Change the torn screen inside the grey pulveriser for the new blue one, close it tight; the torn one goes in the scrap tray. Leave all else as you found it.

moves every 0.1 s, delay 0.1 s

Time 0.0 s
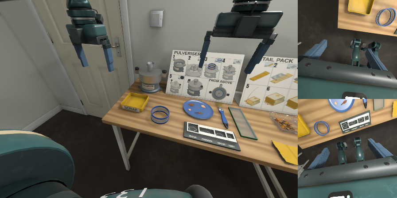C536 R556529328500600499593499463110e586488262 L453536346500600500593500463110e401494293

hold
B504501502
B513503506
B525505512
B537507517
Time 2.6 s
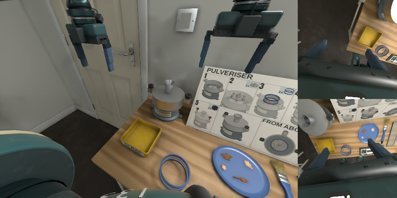C536 R556529328500600499593500463110e586488261 L453536346500600500593500463110e401494293

R500475500e498479500 L500474500e502477499
R500477500e499480500 L500477500e501479499
R500480500e500480500 L500481500e500481500
R500482500e500480500 L500483500e499481501
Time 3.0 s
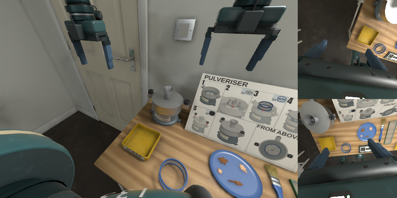C536 R556527328500600500593500463110e586488262 L453534346500600500593500463110e402493293

R500481500e500480500 L500481500e500480500
R500480500e500480500 L500480500e500480500
R500481500e500480500 L500480500e500480500
R500481500e501480500 L500481500e500481500
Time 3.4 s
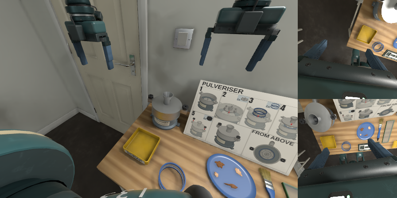C536 R556528328500600499593499463110e586489262 L453535346500600500593500463110e402494293

R500484500e502481500 L500485500e499482501
R500491500e502486500 L500492500e498487501
L500497500
hold
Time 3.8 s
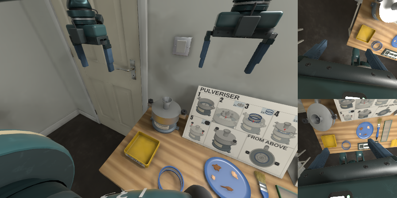C536 R556530328500600499593499463110e586488262 L453537346500600500593500463110e401494293

R500498500 L500498500
R500496500 L500496500
R500496500e500496500 L500496500e500496500
R500496500e501494500 L500496500e499495500
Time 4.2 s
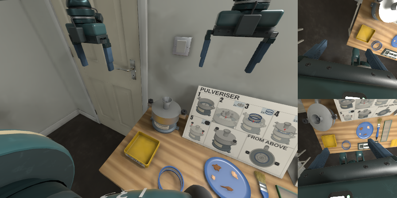C536 R556529328500600499593499463110e586488262 L453536346500600500593500463110e401494293

R500496500e501495500 L500496500e499495500
R500496500e500496500 L500496500e500496500
R500496500e500496500 L500496500e500496500
R500495500e500495500 L500495500e500495500
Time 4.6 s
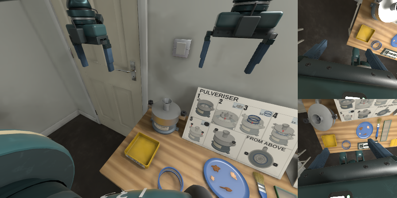C536 R556529328500600499593499463110e586488262 L453536346500600500593500463110e401494293

R500495500e500495500 L500495500e500495500
R500496500e500496500 L500496500e500496500
R500497500e500497500 L500497500e500497500
R500497500e500497500 L500497500e500497500
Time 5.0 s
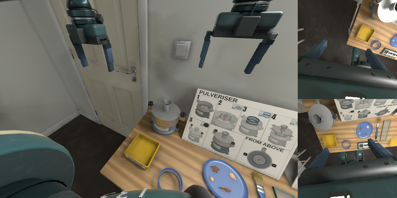C536 R556529328500600499593499463110e586488262 L453536346500600500593500463110e401494293

R500497500 L500497500
hold
hold
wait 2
L498500500
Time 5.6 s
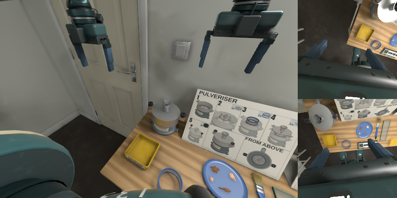C536 R556529328500600499593500463110e586488262 L453536346500600500593500463110e401494293

L496500501500499499500
L493500501500499498500
L489500501501498497500e491503494
L486501501501498497500e489504491
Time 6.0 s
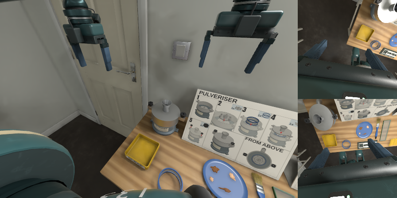C536 R556529328500600499593500463110e586488261 L449536346503600501594497466110e398496292

L484503501500498496500e488507491
R500500500 L483504501500497495500e486511491
L481505501501497494500e484513490
L480507500501497493500e483516489
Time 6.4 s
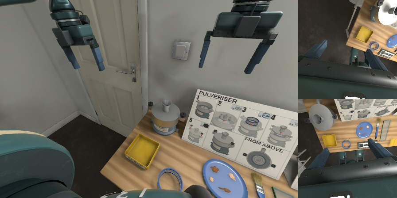C536 R556529328500600499593500463110e586488262 L441538347512599502595490469110e392500287

L480510500500497492500e483519490
L482512500499498492500e483521491
L485515500500500491500e483524492
L488518500500500490500e484528494
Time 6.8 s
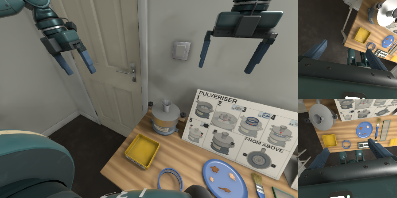C536 R556529328500600499593500463110e586488262 L434545346526597502593476471110e384510283

L492520501499501489500e487529497
L498522501499503489500e489532500
L505523501500505489500e491536503
L511524502500507489500e495535507
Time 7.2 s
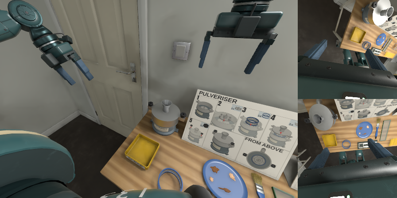C536 R556529328500600499593500463110e586488262 L434553347540592500587462468110e379525283

L517524503499508489500e499534512
L524523503499508489500e501532514
L529522504499509490500e506531518
Re500499500 L533521504499509492500e510528522
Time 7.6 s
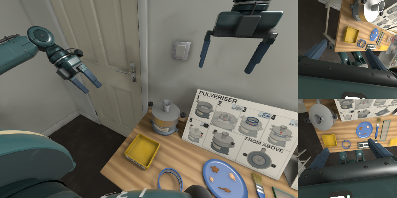C536 R556529328500600500593500463110e586488262 L445565349556583491573447457110e380540289

L535520505499509494500e512522524
L536518505499509497500e516518526
L535518504498508499500e517512525
L535516503498507501500e518507524
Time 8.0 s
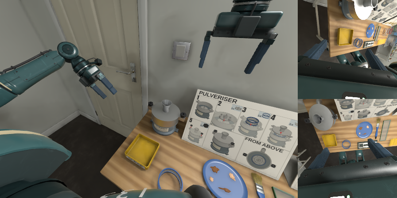C536 R556529328500600499593499463110e586488261 L459572350558580483565443450110e386548300

L534515504499506503500e519502524
L532514503500506504500e520496524
L530511503501507505500e520493522
L527510503502507507500e522491522
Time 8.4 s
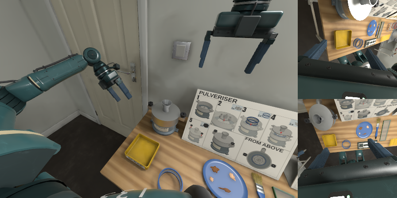C536 R556529328500600499593499463110e586488261 L474578352550583477562446443110e396547311

L524509502503506508500e521486520
L521507503504506509500e520483518
Re500499501 L517505504505505509500e521482515
L514505505505504510500e520480513
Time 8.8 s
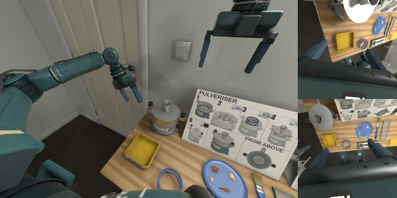C536 R556529328500600499593499463110e586488262 L484582354534591478564460434110e405540319

L510503507506504510500e519479511
L506501508507503510500e518479509
L503500508507502510500e515479506
L501499509507502509500e514478504
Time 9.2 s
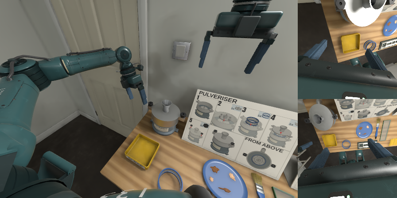C536 R556529328500600499593499463110e586488262 L486582357521597485565475428110e413531323

L499497510506502509500e514479503
L497497509506501508500e511481501
L496496509506500507500e509483500
L496496508505500506500e507485499
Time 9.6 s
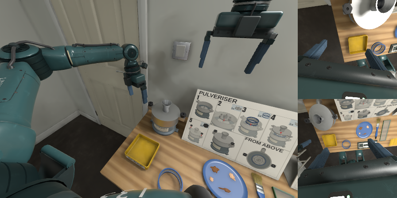C536 R556529328500600499593499463110e586488262 L485581362507600495566491426110e418522324

L496496507504500506500e507487499
L496496506504500505500e505490499
L497497505503500503500e503493499
L498498503502500502500e502495499
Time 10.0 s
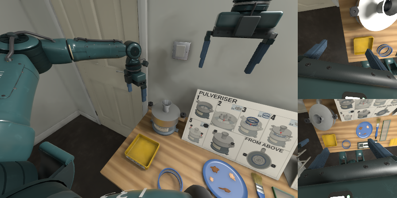C536 R556529328500600499593499463110e586488262 L484579364501600499566499425110e420518324

hold
hold
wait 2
R498513505500504500460 L503503502500501500460
R496528511500508500460 L507506505500501500460
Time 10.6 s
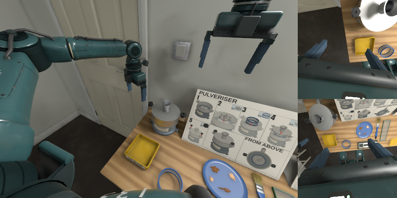C536 R555530328500600500592500462110e586489262 L484579364500600500566500425109e421517324

R494540516500510500460 L510509508500502500460
R494545518500512500460 L512511509500503500460
R493547518500513501461e495515517 L514513510500504500463
R493548519501513501500e492515517 L515514511500504500500
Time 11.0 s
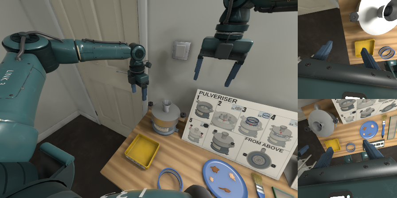C536 R553548335500600499585499447076e585495269 L488584368500600500563500423073e427519327

R493548519501513500500 L516515512500504500500
R493548519500513500500 L517515512500505500500
R493548519500513500500 L516514512500505500500
R493548519501513500500 L515514511500504500500
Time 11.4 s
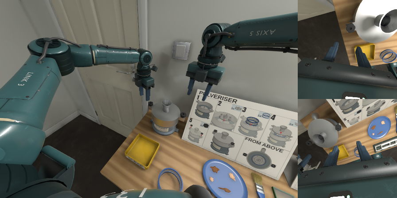C536 R549572345500600499570499429051e580506278 L496591374499600499557500418050e436523330

R493547519501513500500 L513512509500503499500
R493545518500513500500 L511510508501503499500
R494538515500511500500 L508507506501502500500
R496529511501508500500 L506506504500501500500
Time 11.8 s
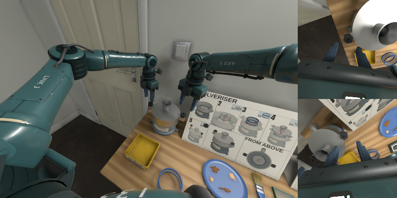C536 R546592353500600499556499417051e574519286 L501596377500600500554500416050e442527332

R498515506 L503503502500501500500
R499505502
hold
L500500500
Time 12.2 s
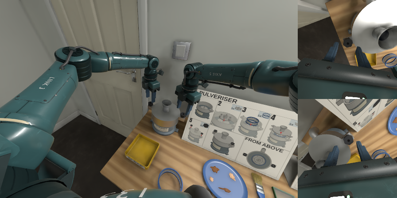C536 R546596354500600500553500415051e573522287 L502596378500600500553500415050e444527332

R501500500500501500492 L500500500500501500492
R501503500500507500500 L500504500500506500500e501499500
R502507500500512500500 L500509500500512500500e501501500
R502510499500514500500e504507501 L501511500500515500500
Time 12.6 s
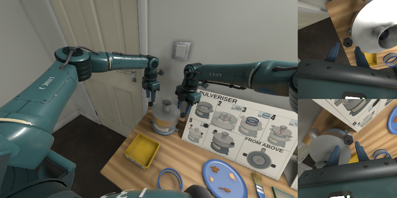C536 R546598354500600500544500410043e573522287 L502598378500600500544500410042e444528332

R502510499500515500500e506509501 L501511500500515500500
R503510500500515500500e504508501 L501510500500515500500
R503509500500515500500e503506500 L500510499500515500500
R502509500500514500500 L500511499500514500500
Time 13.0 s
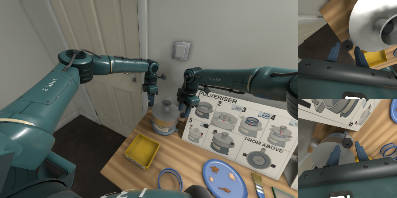C536 R547602354500600500522500403043e575526287 L502603378500600499522500403042e444530333

R502509500500517501500 L500510500500515500500
R501506500500531501500 L500506500500520500500
R501502500500546500500e501501500 L500502500501526500500
R500499500500553500500 L500500500501528500500
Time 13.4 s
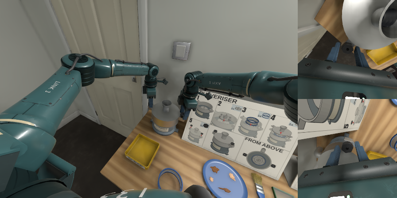C536 R548605354500600500486500401043e575527288 L502606377500600499497499400042e444533333

R500500499499555500500e501503500 L500500500500528500500
R500500500499554500500 L500500500500528500500
R500500500500554501500 L500500500500529500500e500500500
R500499500500555500500e501500500 L500500500500529500500
